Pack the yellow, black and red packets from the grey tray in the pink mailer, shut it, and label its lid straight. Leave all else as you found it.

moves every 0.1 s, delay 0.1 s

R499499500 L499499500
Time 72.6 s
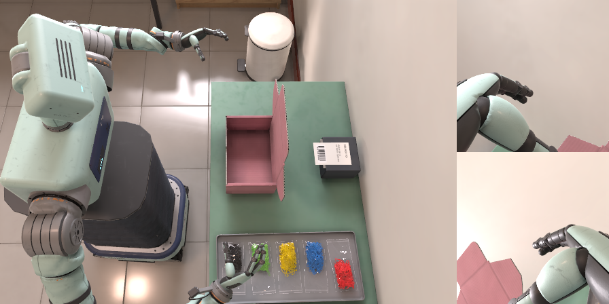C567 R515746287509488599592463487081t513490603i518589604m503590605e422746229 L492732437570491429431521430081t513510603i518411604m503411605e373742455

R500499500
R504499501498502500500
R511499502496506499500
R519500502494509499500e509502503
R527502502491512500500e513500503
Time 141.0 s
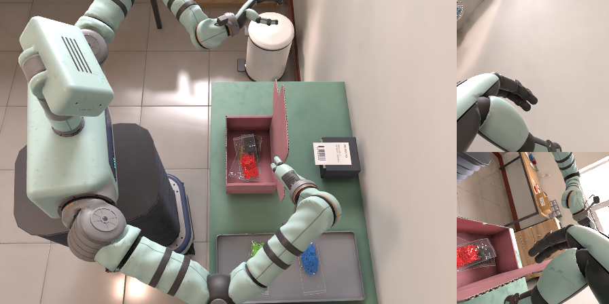C567 R540723330512593535442478578056t513505604i517573605m504573605e500716256 L538693442598489485485496401055t513494605i518427605m504426605e439691472

L520510534441480497500
L516518528437477497500
L511526518433474499500
L506532504431472501500e526515483
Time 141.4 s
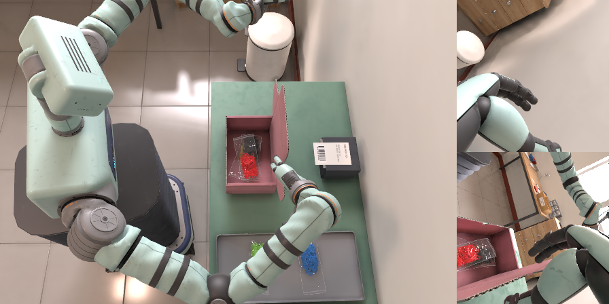C567 R540723330512593535442478578056t513505604i517573605m504573605e500716256 L547701458593493535511412455055t513494605i518427605m504426605e449696467

L501534489431472505500e523516483
L497531475432473509500e522515482
L494524464435475513500e520514481
L491516457439478516500e518514482
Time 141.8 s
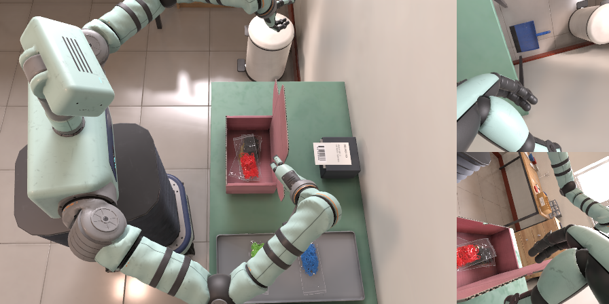C567 R540723330512593535442478578056t513505604i517573605m504573605e500716256 L547716452574543551518414547055t513494605i518427605m504426605e458703460

L490507455444482519500e516513483
L490499458450486520500e515512483
L490492464457490519500e512510485
L491488471464493516500e509508487
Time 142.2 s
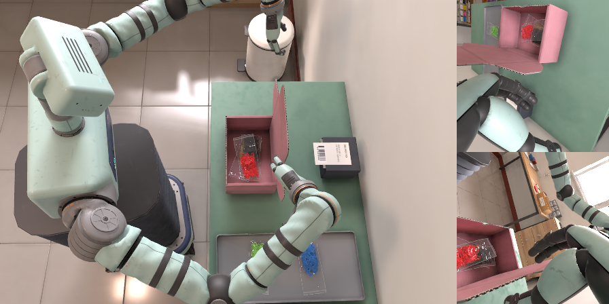C567 R541723330512593535442478578056t513505604i517573605m504573605e500716256 L542719430542591505511490599055t513494605i518427605m504426605e464708454

L492488479473496513500e508507489
L493491487481498509500e507504493
L496495493490499505500e504502495
L498497497496500502500
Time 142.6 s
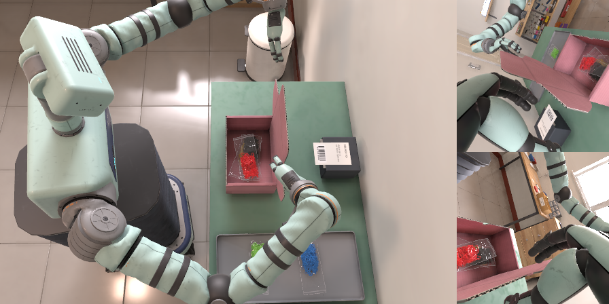C567 R540723330512593535442478578056t513505604i517573605m504573605e500716256 L539716422530593478506521598055t513494605i518427605m504426605e465710451

hold
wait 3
L499498500
hold
L499498500
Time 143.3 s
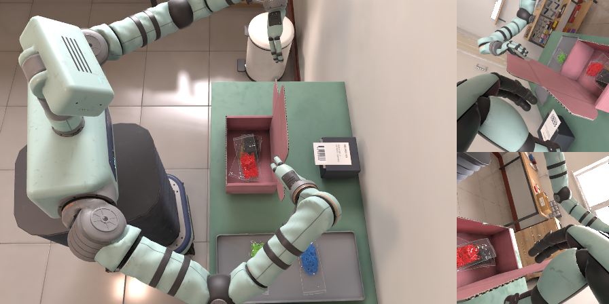C567 R540723330512593535442478578056t513505604i517573605m504573605e500716256 L539716422529593477506522597055t513494605i518427605m504426605e465710451

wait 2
L500501493501507500500
L502504486501513500500
L504507476501514499500
L504510469501514497500
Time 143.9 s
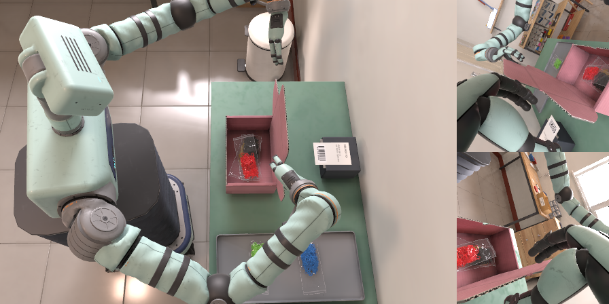C567 R540723330512593535442478578056t513505604i517573605m504573605e500716256 L541718416525593473521521595055t513494605i518427605m504426605e470708445

L501509472501515497500
L497505478500515498500
L495502484500515500500
L495501487500515501500
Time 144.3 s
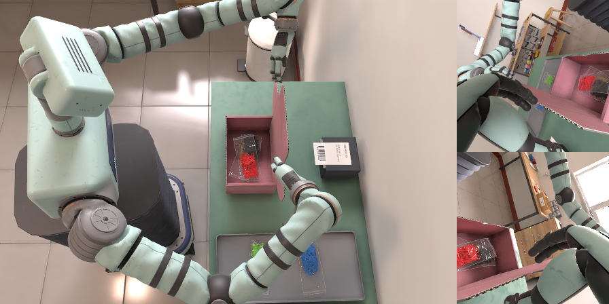C567 R540723329512593535442478578056t513505604i517573605m504573605e500716256 L541721406522592469541520589055t513494605i518427605m504426605e475706437

L496502485500512502500
L497504483500508502500
L497502488500504501500
L497499496
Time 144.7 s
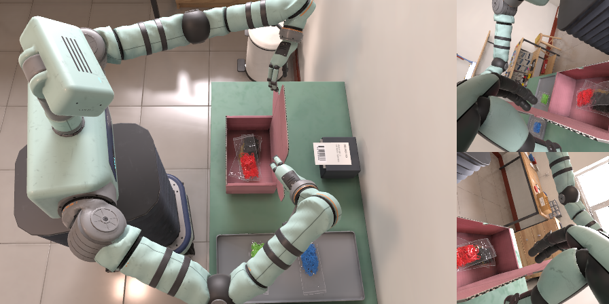C567 R540723329512593535442478578056t513505604i517573605m504573605e500716256 L540723400514593466554522581055t513494605i518427605m504426605e479703431

hold
hold
hold
hold
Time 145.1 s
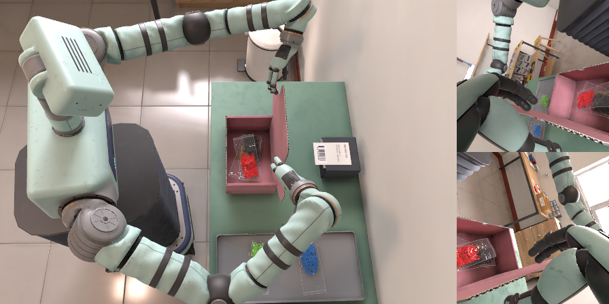C567 R540723330512593535442478578056t513505604i517573605m504573605e500716256 L540723400514593466554522581055t513494605i518427605m504426605e479703431

R501509499 L498509500
R502519499500501500500 L498520501500500501500
R501522499 L498523501
R500520500500502499500 L497521500500499500500
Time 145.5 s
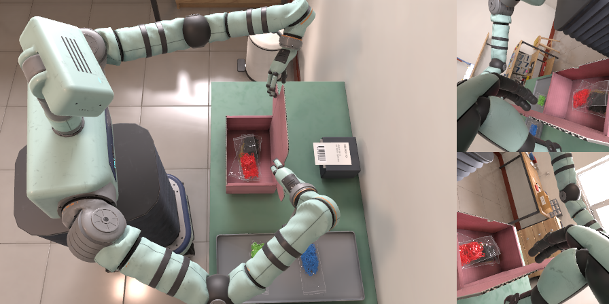C567 R541730329512593535442478579056t513505604i517573605m504573605e498720256 L540731400513593466554522581055t513494605i518427605m504426605e478707431

R497514501501507499500 L496514499500493499500
R495507502501513499500 L494507499500487499500
R494502502500516498500 L493502499500484498500
R494500502500518498500 L494500498499482498500
